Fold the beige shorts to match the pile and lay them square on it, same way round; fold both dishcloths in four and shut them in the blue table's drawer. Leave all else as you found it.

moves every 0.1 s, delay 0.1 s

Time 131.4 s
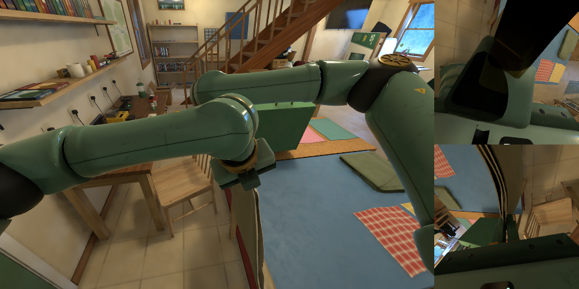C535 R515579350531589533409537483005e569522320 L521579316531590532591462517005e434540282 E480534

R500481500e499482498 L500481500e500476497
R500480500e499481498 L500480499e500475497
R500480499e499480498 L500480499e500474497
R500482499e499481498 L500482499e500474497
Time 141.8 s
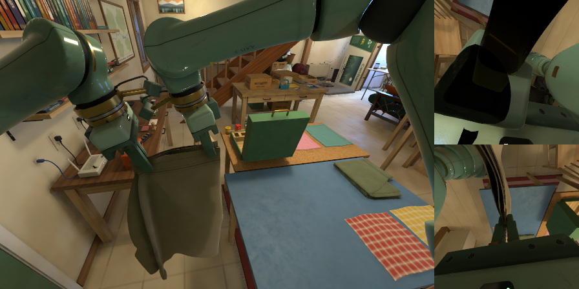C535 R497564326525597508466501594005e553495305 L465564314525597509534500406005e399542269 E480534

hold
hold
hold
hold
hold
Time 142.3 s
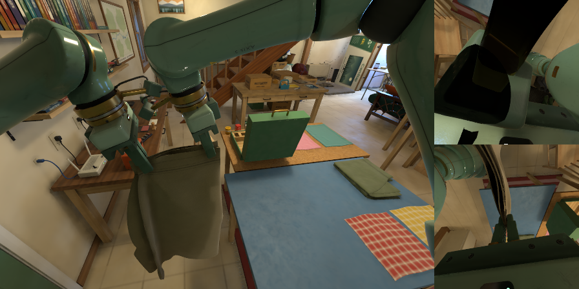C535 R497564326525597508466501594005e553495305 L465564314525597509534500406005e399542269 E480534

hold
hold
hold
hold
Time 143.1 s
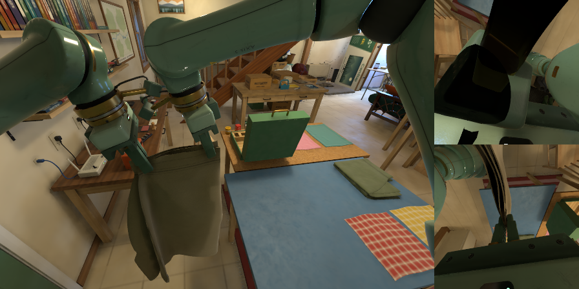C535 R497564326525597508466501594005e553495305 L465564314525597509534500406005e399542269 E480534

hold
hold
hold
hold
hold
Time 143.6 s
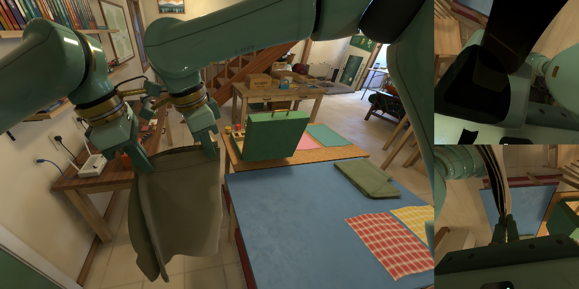C535 R497564326525597508466501594005e553495305 L465564314525597509534500406005e399542269 E480534

hold
hold
hold
hold
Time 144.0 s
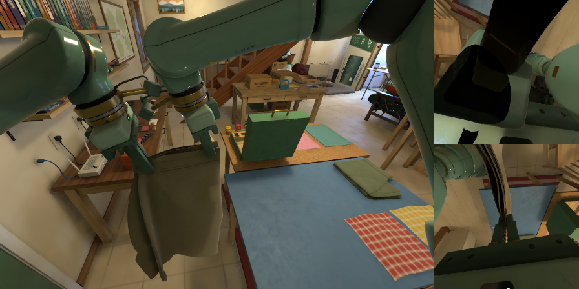C535 R497564326525597508466501594005e553495305 L465564314525597509534500406005e399542269 E480534

hold
hold
hold
hold
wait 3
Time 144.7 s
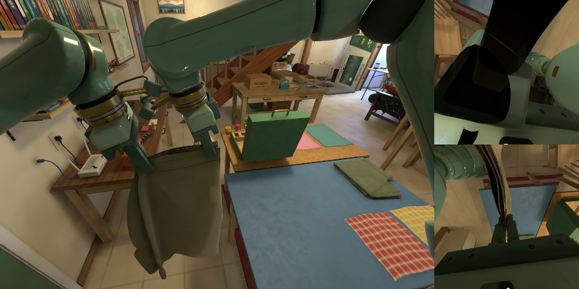C535 R497564326525597508466501594005e553495305 L465564314525597509534500406005e399542269 E480534

B497497499
B493492498
L503498498 B488487498
B483482497
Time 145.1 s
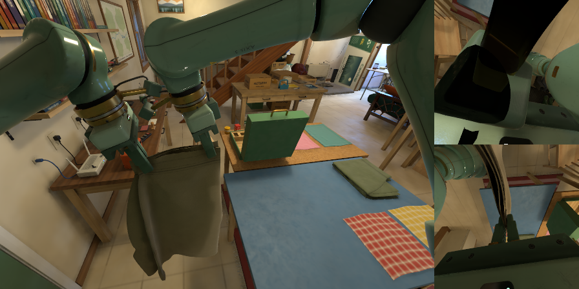C535 R498564326525596508466501594005e555494304 L465564314525596509534500406005e401542268 E480534

B479478496
B476474495
B473470495
B470468494
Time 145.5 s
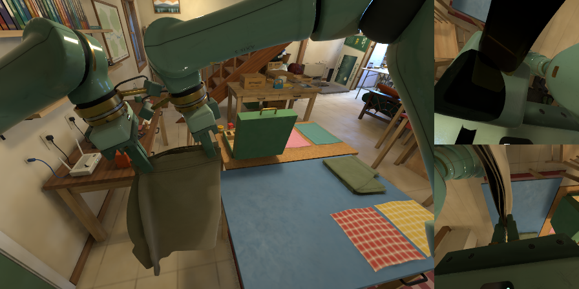C535 R498564326525597508466501594005e556495304 L465564314525597509534500406005e402542268 E480534

B468467493
B468466494
B468466494
B469467494
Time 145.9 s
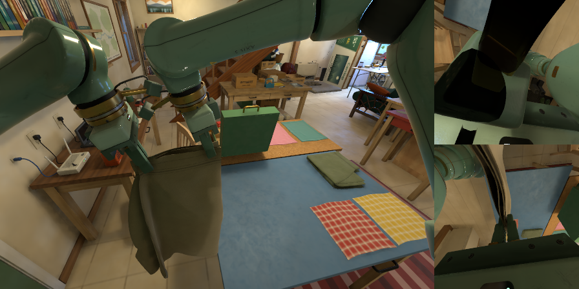C535 R497564326525597508466500594005e555495304 L465564314524597509534500406005e401542268 E480534

B472466494
B476470496
B477475495
B480479496
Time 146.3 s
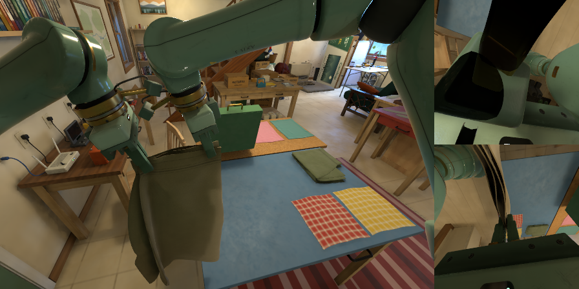C535 R497564326524597508466501594005e553495304 L464564314524597509534500406005e399542268 E480534

B484484497
B488489498
B493494498
B497497499
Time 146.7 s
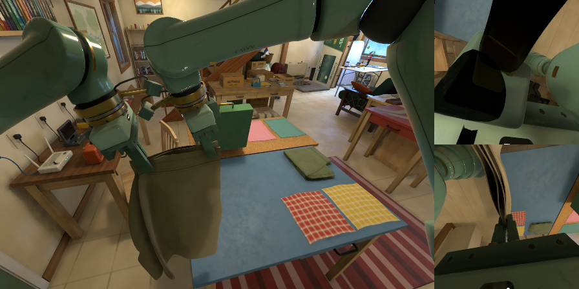C535 R497563326525597509466500594005e553495306 L465563314524597509534500406005e399542270 E480534

B499498500
B500496501
B499494501
B498491500
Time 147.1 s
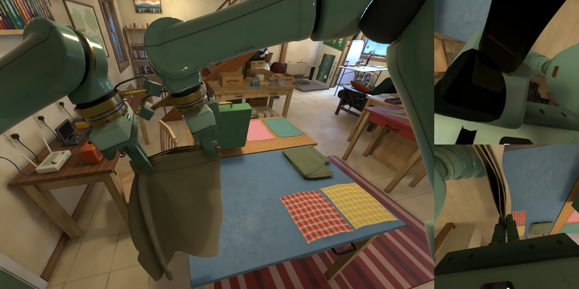C535 R498564326525596508466501594005e554495305 L465564314525596509534500406005e400542269 E480534

B498488500
B498486501
B497484501
B496482501
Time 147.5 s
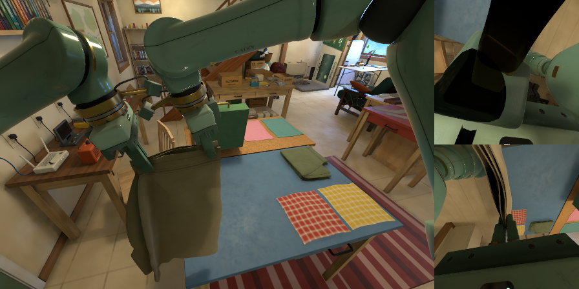C535 R497564326525597508466501594005e554495305 L465564314525597509534500406005e400542269 E480534

B496480502
B496477502
B495474502
B495473502
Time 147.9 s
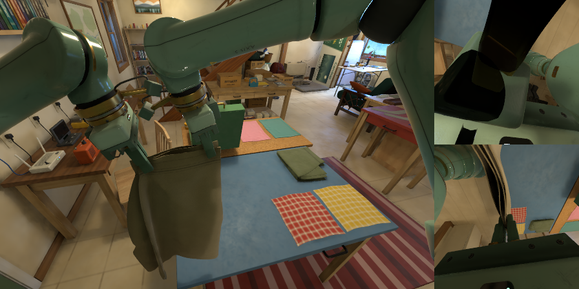C535 R498564326525597508466501594005e555495306 L465564314525596509534500406005e401542269 E480534

B495471502
B494469502
B493467502
B493465502
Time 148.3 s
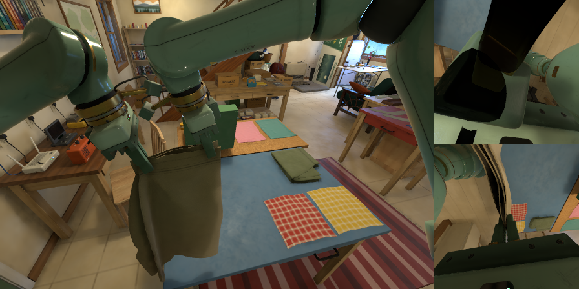C535 R498564326525597508466501594005e555495305 L465564314525597509534500406005e401542269 E480534

B493463502
B493461502
B492459503
B492458503
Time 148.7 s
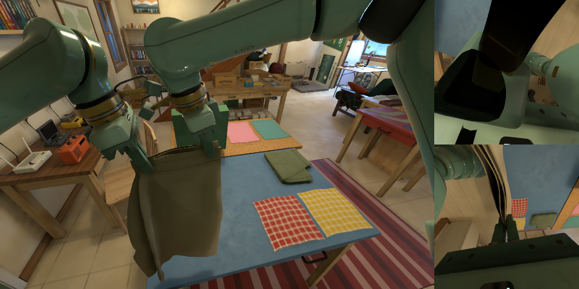C535 R498564326525597508466501594005e555495306 L465564314525597509534500406005e402542269 E480534

B492457503
B491455503
B491454503
B491453503
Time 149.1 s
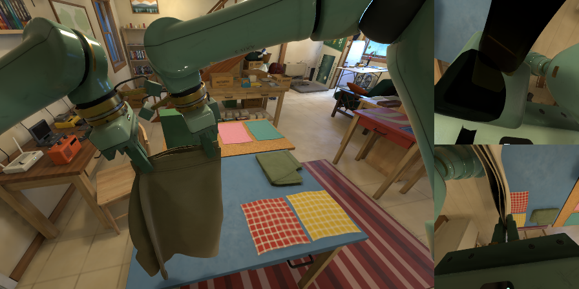C535 R498564326525597508466501594005e555495306 L465564314525597509534500406005e402542269 E480534

B491452503
B491451503
B491450503
B490449504
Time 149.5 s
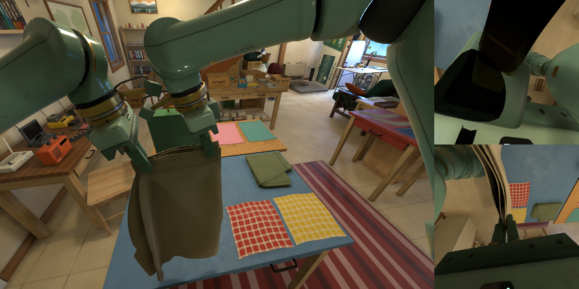C535 R498564326525597508466501594005e556495306 L465564314525597509534500406005e402542269 E480534

B490448504
B490448503
B490447503
B490447504
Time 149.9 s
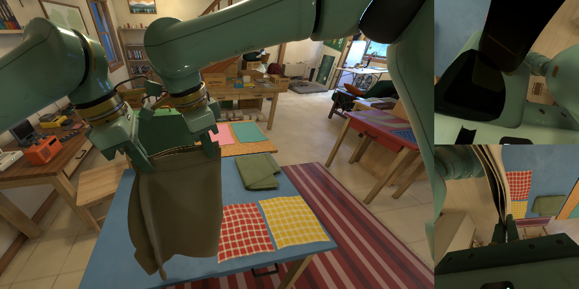C535 R497564326525597508466501594005e556495306 L465564314525597509534500406005e402542269 E480534

B490447504
B490446503
B490446503
B490447504
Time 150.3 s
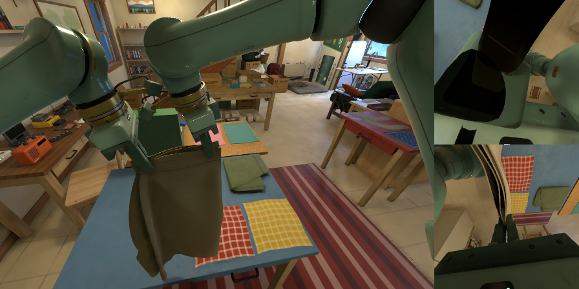C535 R498564326525597508466501594005e556495306 L465564314525597509534500406005e402542269 E480534

B490447504
B490447503
B490448503
B490448504
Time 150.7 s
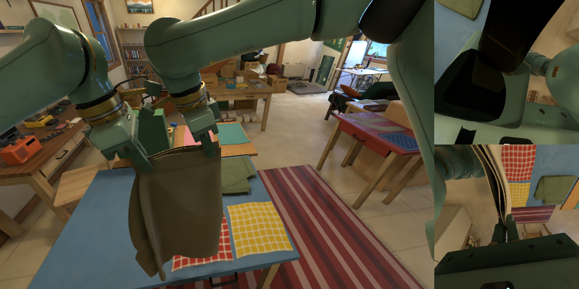C535 R498564326525597508466501594005e556495306 L465564314525597509534500406005e402542269 E480534

B490448504
B490449503
B490451503
B491452503
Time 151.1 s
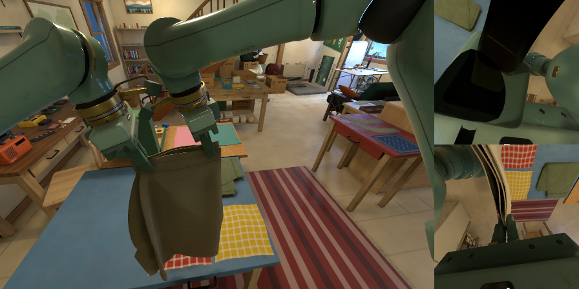C535 R497564326525597508466501594005e555495306 L465564314525597509534500406005e402542269 E480534

B491452503
B491453503
B492454503
B492456503
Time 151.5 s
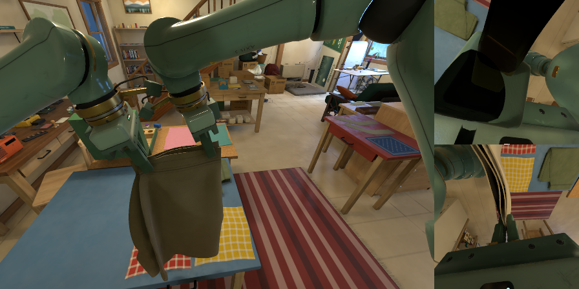C535 R497564326525597508466501594005e555495306 L465564314525597509534500406005e402542269 E480534

B492458503
B492459503
B492460503
B493462502
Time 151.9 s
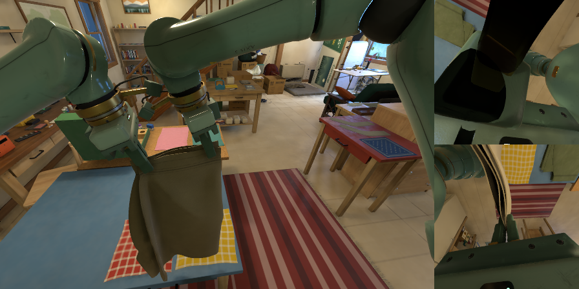C535 R498564326525597508466501594005e555495306 L465564314525597509534500406005e402542269 E480534

B493464502
B493465502
B494467502
B494470502
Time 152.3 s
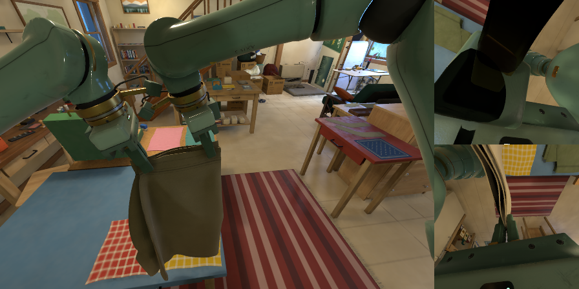C535 R497564326525597508466501594005e554495306 L465564314525597509534500406005e401542269 E480534

B494472502
B495473502
B496476502
B496478501
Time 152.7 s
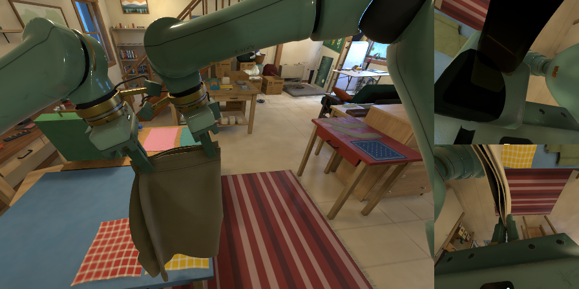C535 R497564326525597508466500594005e554495306 L465564314525597509534500406005e400542269 E480534

B496480501
B497482502
B497485501
B497487501
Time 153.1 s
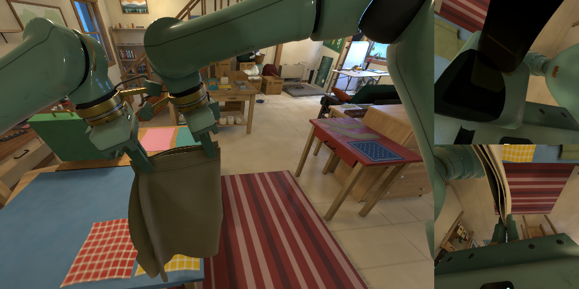C535 R497564326525597508466500594005e553495305 L465564314525597509534500406005e400542269 E480534

B498489501
B499492500
B499495500
B499497500
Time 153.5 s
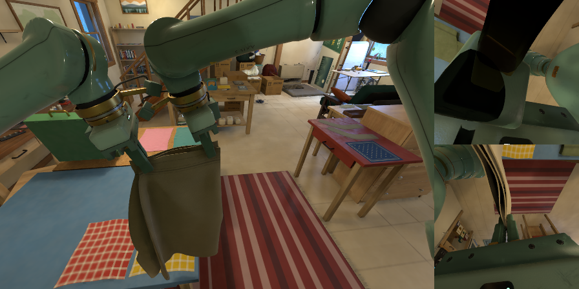C535 R497564326525597508466501594005e553495305 L465564314524597509534500406005e399542269 E480534

B500498501
B501495505
B502488512
B504480519
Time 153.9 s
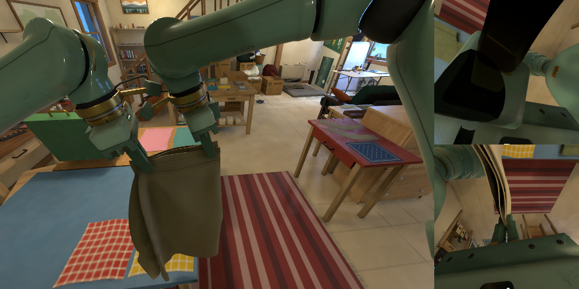C535 R498564326525596508466500594005e554495306 L465564314525596509534500406005e401542269 E480534

B507473525
B508467532
B509461539
B511456544
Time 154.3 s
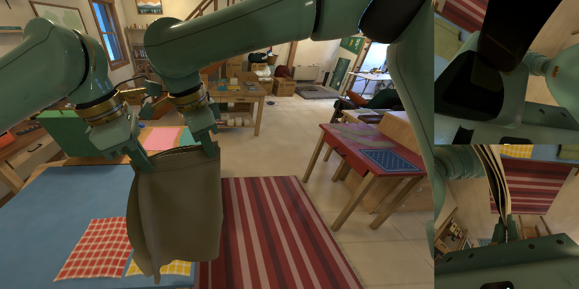C535 R498564326525597508466501594005e554495307 L465564314525597509534500406005e401542269 E480534

B514451550
B518446557
B517442557
B516439556
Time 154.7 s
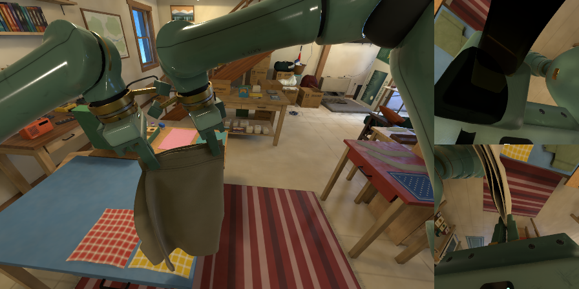C533 R503563332526596510466499594005e566498321 L470564319525596510534501406005e415543283 E480534

B514438556
B514439560
B515440561
B515442559
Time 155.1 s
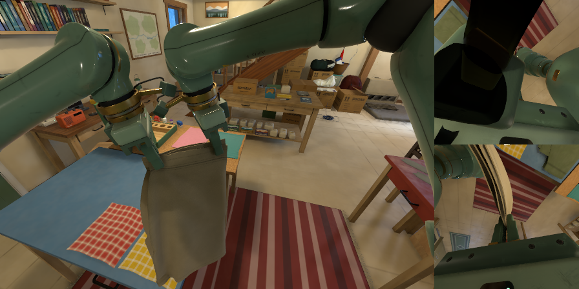C534 R503564331525596509467500594005e564498318 L470564319524597509534501406005e412543280 E480534

B515443556
B515445553
B513449550
B512453543
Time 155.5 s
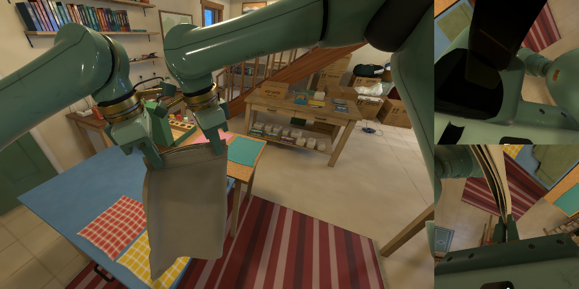C534 R502564331524597508467501594005e559498315 L469564319524597508533500406005e408543277 E480534

B512457536
B509464533
B508472529
B511476519
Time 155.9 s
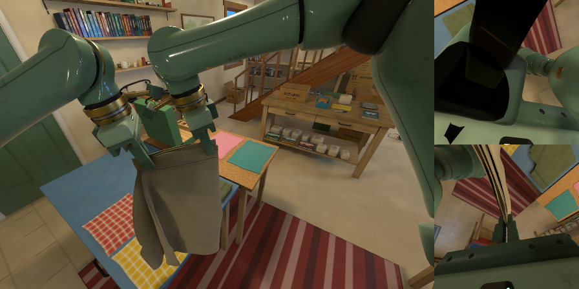C534 R495565331524597508467501594005e546499311 L462565319523597508534500406005e396546274 E480534

B505485513
B500495504
B499501499
B500503496
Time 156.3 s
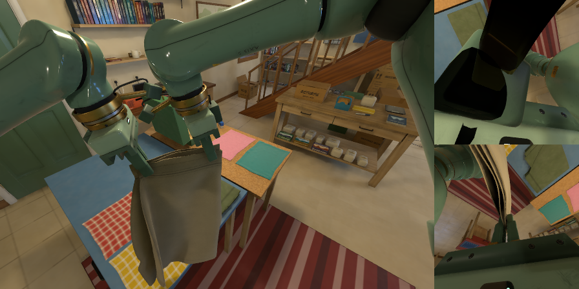C536 R499565322524597508467501594005e555495300 L466565310524597509534500406005e399543263 E480534

B502501494
B507483512
B511467523
B514456529
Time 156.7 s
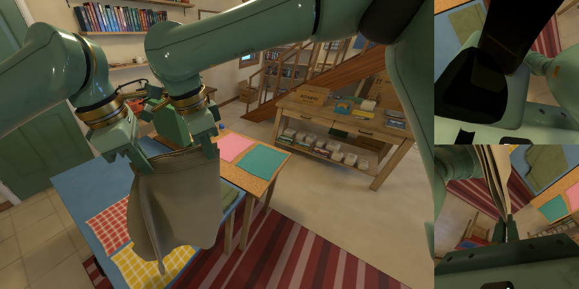C535 R498565326526596508467501594005e557496307 L465565314526596509534499406005e404544269 E480534

B515448535
B517440543
B519439541
B522439541
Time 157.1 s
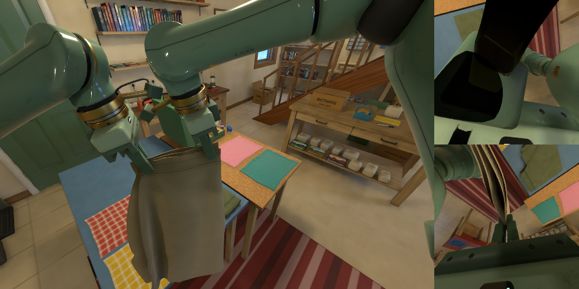C535 R497564326525597509466500594005e554497310 L465564314525596509534501406005e401544271 E480534

B524438543
B524437544
B524436544
B524436544
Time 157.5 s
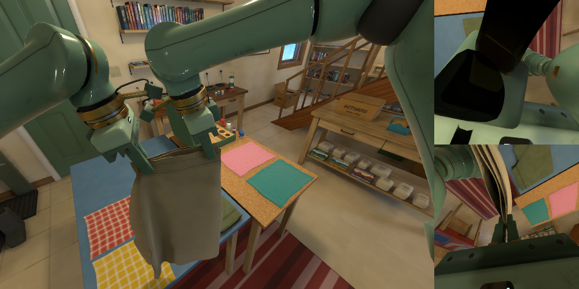C535 R497565326525597508466501594005e554497309 L465565314525597509533500406005e401544270 E480534

B524437544
B523438543
B522441541
B520445539
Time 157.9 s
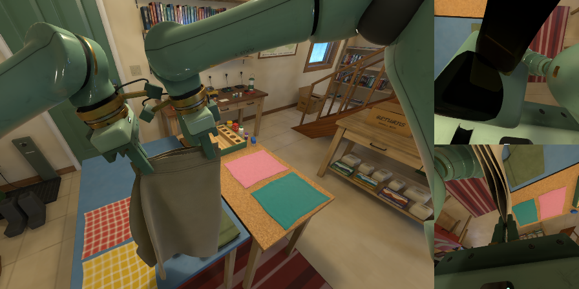C535 R497565326525597508466501594005e554496308 L465565314525597509534500406005e401544269 E480534

B518450535
B516456531
B514462527
B512468522
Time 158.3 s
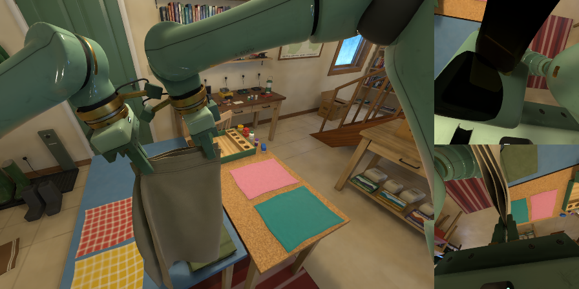C535 R497565326525597508466501594005e553496307 L465565314524597509534500406005e400544269 E480534

B509475517
B505483512
B503491506
hold
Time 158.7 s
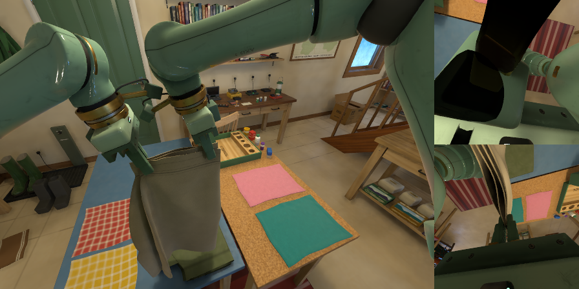C535 R497565326525597508466501594005e552496305 L465565314524597509534500406005e399544269 E480534

hold
hold
hold
hold
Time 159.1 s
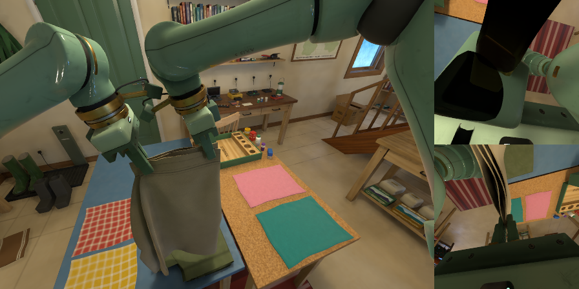C535 R498565326525597508466501594005e553496306 L465565314525597509533500406005e399544269 E480534

hold
hold
hold
hold
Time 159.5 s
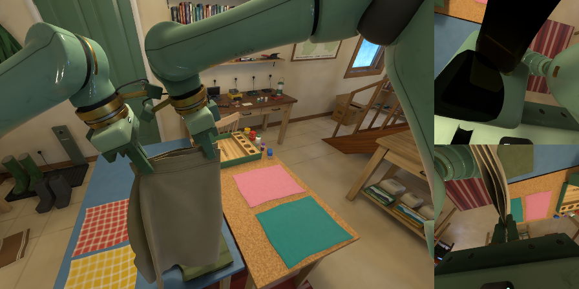C535 R497565326525597508466501594005e553496306 L465565314525597509533500406005e399544269 E480534

E510512
E532537
E557565
E571581
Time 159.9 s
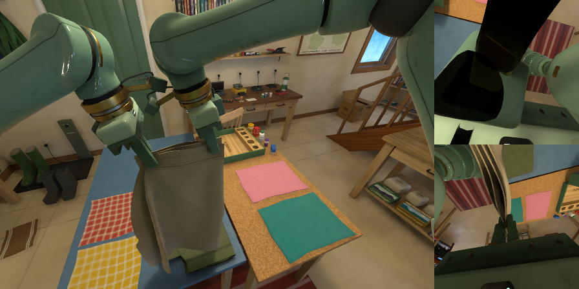C540 R505563326525597506474501596005e559494302 L471563317525597507526500404005e403542277 E484539

E566575
E544550
hold
hold
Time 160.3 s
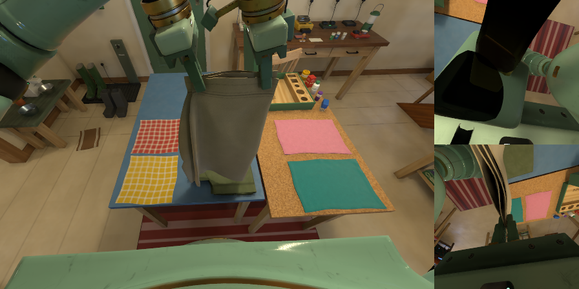C557 R531556325526597500499501600005e576487288 L496556325526597500501500400005e419535304 E499556

hold
hold
hold
hold
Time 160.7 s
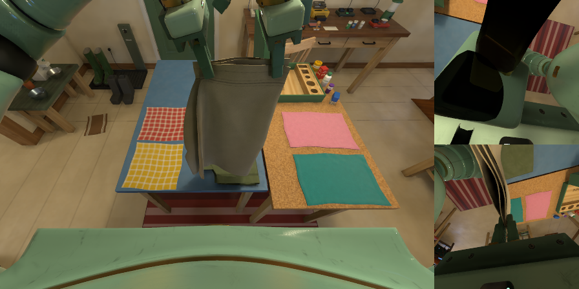C558 R532555325526597499501501600005e577487287 L497555325526597500499500400005e421535305 E500557

hold
hold
hold
hold
